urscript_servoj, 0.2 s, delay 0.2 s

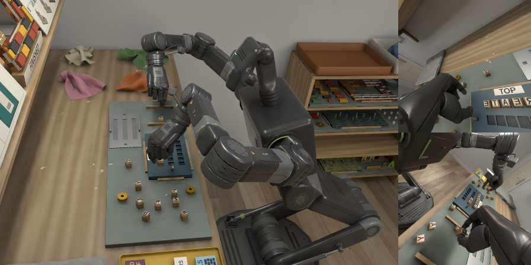R joints 126 67 -85 108 131 -84 -48, 440 -234 94, 0 0 -100, -8 100 0, 5, tips 15 32 124, 16 60 125, 7 44 68, -10 40 60, -21 40 55. L joints 140 30 -93 121 85 -101 111, 475 90 94, -1 0 -100, -92 -40 1, 18, tips 15 -23 124, 15 -71 126, 7 -43 74, -10 -40 65, -21 -39 59. Torso joints 94. Base. Camera 592 1049 894, -19 -79 -58, -98 18 8
servoj([2.2006, 1.1680, -1.4831, 1.8810, 2.2949, -1.4596, -0.8463]) # right
rq_move(243) # right
set_thumb([0.015, 0.032, 0.124]) # right
set_index([0.016, 0.060, 0.125]) # right
set_middle([0.007, 0.044, 0.068]) # right
set_ring([-0.010, 0.040, 0.060]) # right
set_little([-0.021, 0.040, 0.055]) # right
servoj([2.4349, 0.5168, -1.6317, 2.1113, 1.4861, -1.7564, 1.9350]) # left
rq_move(206) # left
set_thumb([0.015, -0.023, 0.124]) # left
set_index([0.015, -0.071, 0.126]) # left
set_middle([0.007, -0.043, 0.074]) # left
set_ring([-0.010, -0.040, 0.065]) # left
set_little([-0.021, -0.039, 0.059]) # left
set_torso([0.094])
set_base([0.000, 0.000, 0.0000])

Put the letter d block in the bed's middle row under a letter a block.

servoj([2.2401, 0.9257, -1.4987, 1.9626, 2.2204, -1.2490, -0.5345]) # right
rq_move(255) # right
set_thumb([0.017, 0.045, 0.120]) # right
set_index([0.018, 0.049, 0.121]) # right
set_middle([0.007, 0.044, 0.064]) # right
set_ring([-0.010, 0.041, 0.058]) # right
set_little([-0.021, 0.041, 0.052]) # right
servoj([2.5132, 0.7117, -1.8131, 2.0358, 1.4782, -1.8100, 1.9834]) # left
set_middle([0.007, -0.043, 0.073]) # left
set_base([0.000, 0.000, -0.0001])
